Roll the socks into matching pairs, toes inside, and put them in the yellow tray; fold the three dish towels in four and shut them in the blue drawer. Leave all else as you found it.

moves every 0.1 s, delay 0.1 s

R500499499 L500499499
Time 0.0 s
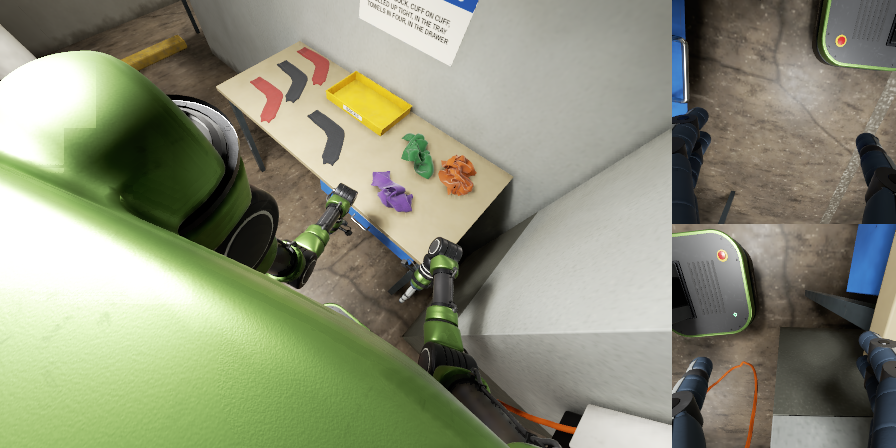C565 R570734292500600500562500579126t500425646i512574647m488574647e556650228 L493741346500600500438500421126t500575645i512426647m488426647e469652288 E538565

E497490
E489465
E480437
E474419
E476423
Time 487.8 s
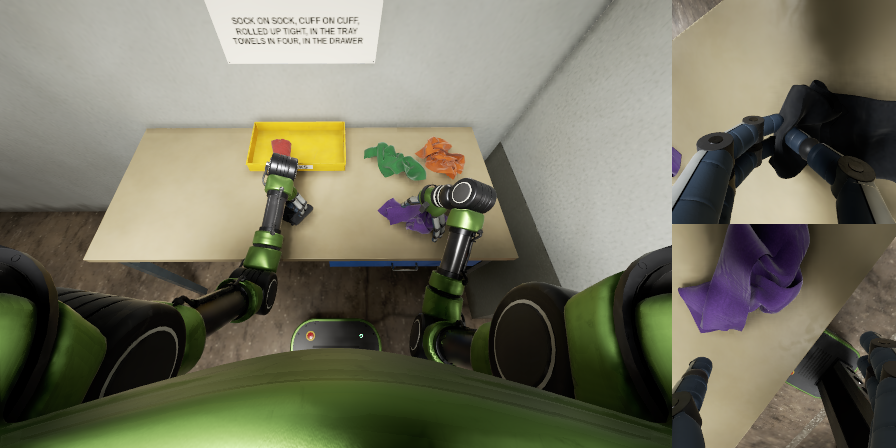C563 R568677343500600500561500421126t500425645i512574647m488574646e556656253 L464698364536592485415539537000t500508646i512492648m488491648e448650281 E500563

L486503505493492481500
L486503506493492481500
L485503506494492481500
L485505506494493480500
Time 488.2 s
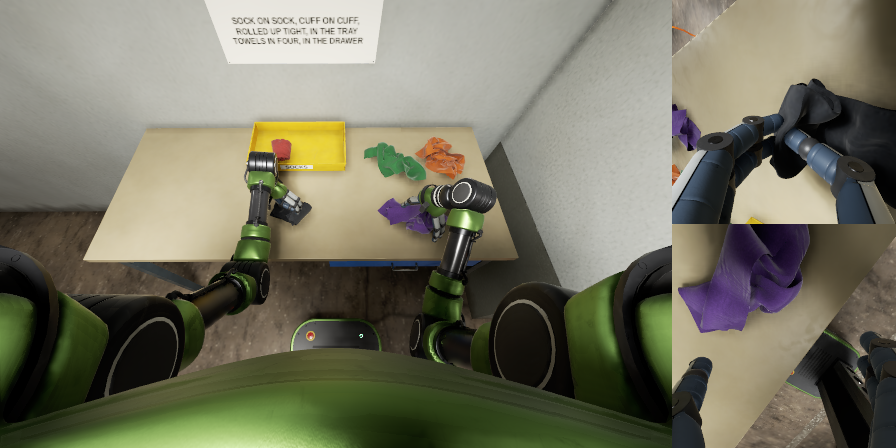C563 R568677343500600500561500421126t500425645i512574647m488574646e556656253 L461698366555582482423558526000t500508646i512492648m488491648e444648285 E500563

L485507506495493480500
L486510505495493481500
L486510505496493482500
L488510503497494485500
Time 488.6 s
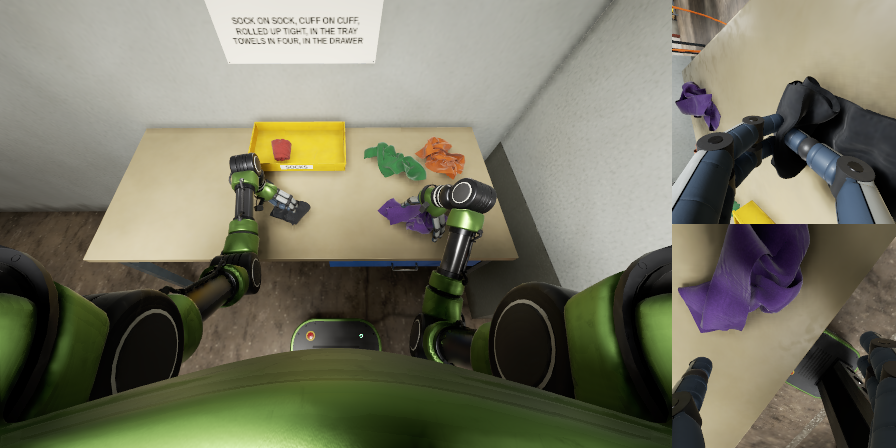C563 R568677343500600500561500421126t500425645i512574647m488574646e556656253 L457700368572567482435574516000t500508646i512492648m488491648e439646289 E500563

L491508503498495488500
L494505501
L497502500
hold
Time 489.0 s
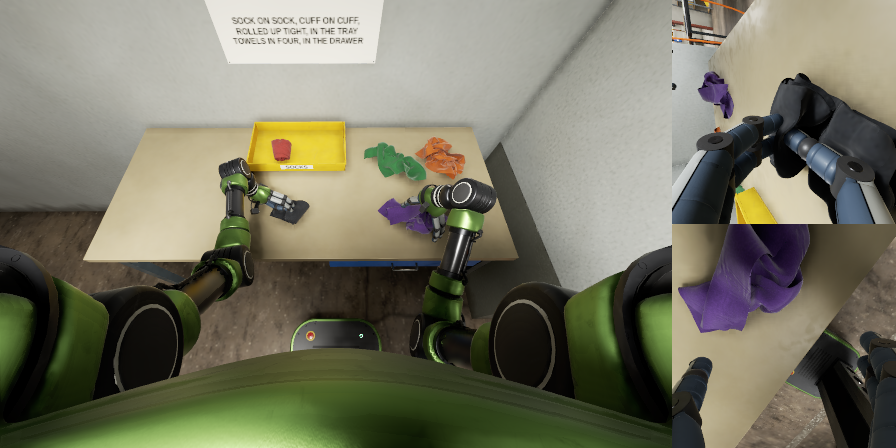C563 R568677343500600500561500421126t500425645i512574647m488574646e557656253 L454703369582555485446584510000t500508646i512491648m488491648e435644292 E500563

hold
hold
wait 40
L501500500501501505500t500480489i500516492m500518491
L501500501502502511500t500497496i500502497m500503496
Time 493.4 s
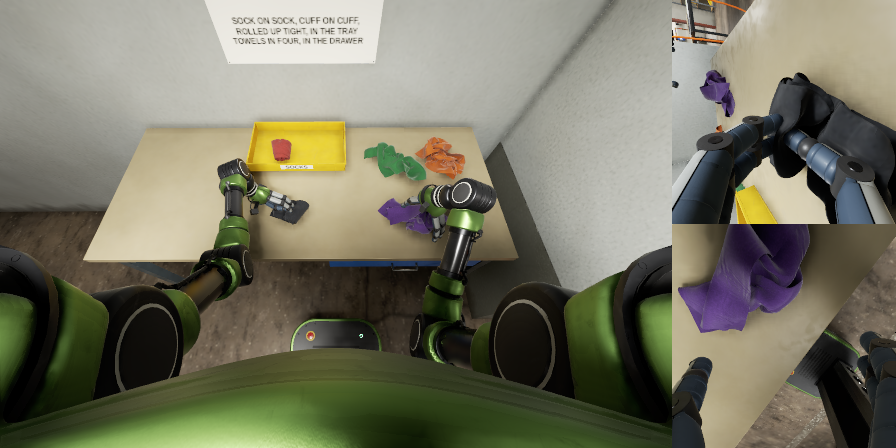C563 R568677343500600500561500421126t500425645i512574647m488574646e556656253 L453703370582555485446584510000t500508646i512491648m488490648e434644292 E500563

L502500501503502516500t500515499i500487499m500488498
L502499501504502519500t500520500i500482499m500483498
L502499500504502520500t500521501i500481500m500482500
L502499499504503520500t500511501i500489500m500489500
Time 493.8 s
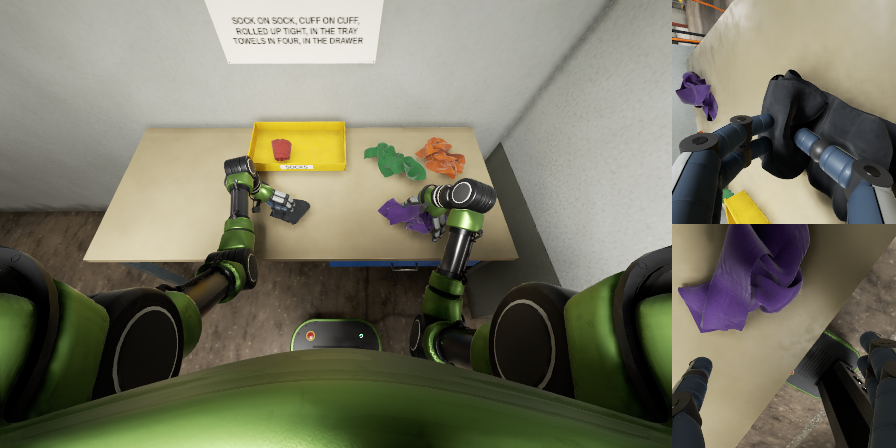C563 R568677343500600500561500421126t500425645i512574647m488574646e556656253 L454704370572567485434574514025t500522645i512480646m488479646e437645291 E500563

L502499499505503520500t500503500i500496500m500496500
L501500499505503520500
L501500499505502520500i500501500m500501500
L501500500505502520500
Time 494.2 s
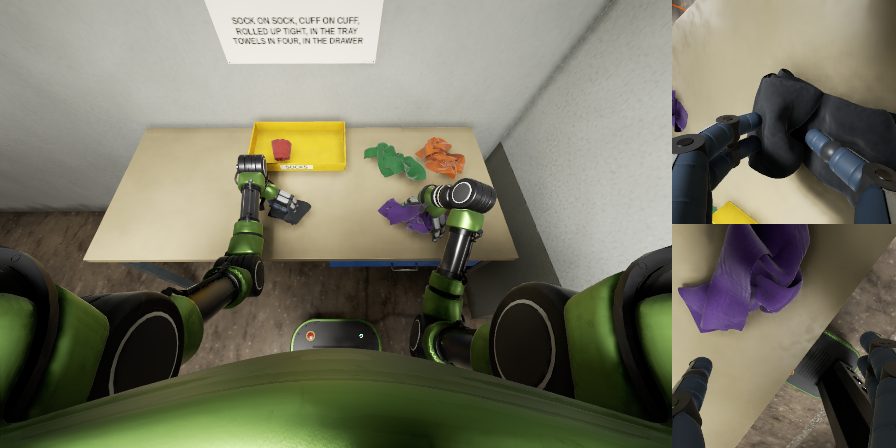C563 R568677343500600500561500421126t500425645i512574647m488574646e556656253 L454704370556582487420557519039t500528645i512472647m488472646e441647288 E500563

L501500499505503520500
L501500499505503520500
L501500499505503519500
L501500499506503519500
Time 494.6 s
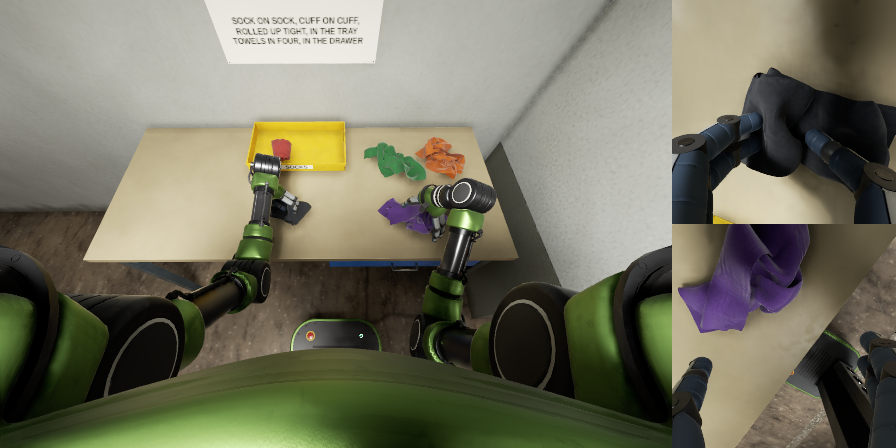C563 R568677343500600500561500421126t500425645i512574647m488574646e556656253 L453704370537593490411538524038t500528645i512473647m488473646e445648285 E500563

L501500499506503519500
L501499499506503519500
L500499500505502516500
L499499500504502512500
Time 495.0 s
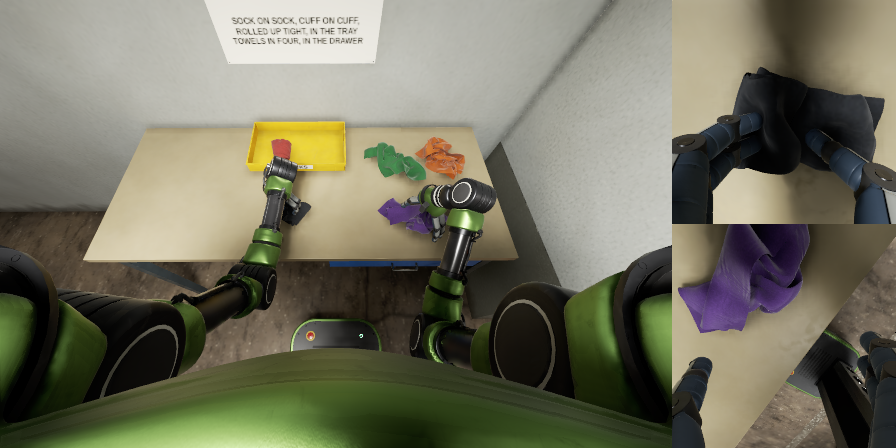C563 R568677343500600500561500421126t500425645i512574647m488574646e556656253 L453705370517598495406518528038t500528645i512473647m488473646e448649283 E500563

L498499500503502508500
L498500500502503506500
L498499500502503506500
L499499500502503506500
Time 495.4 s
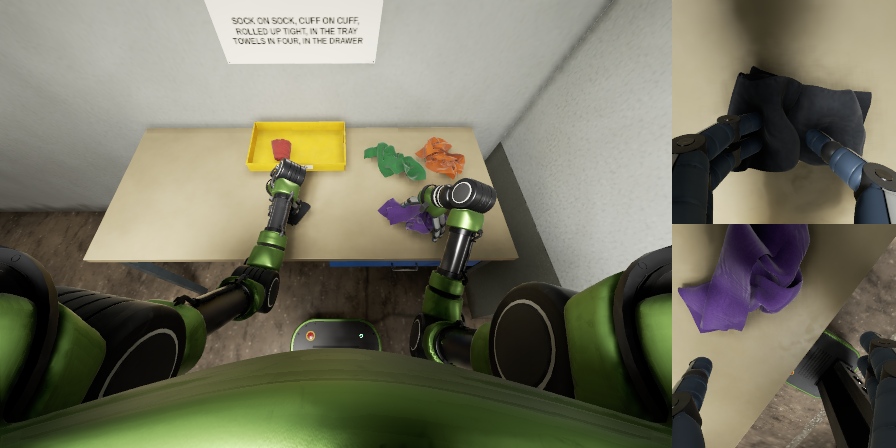C563 R568677343500600500561500421126t500425645i512574647m488574646e556656253 L452705371507600498405508531038t500528645i512473647m488473646e450649281 E500563

L499499500502503506500
L499499500502502506500
hold
hold
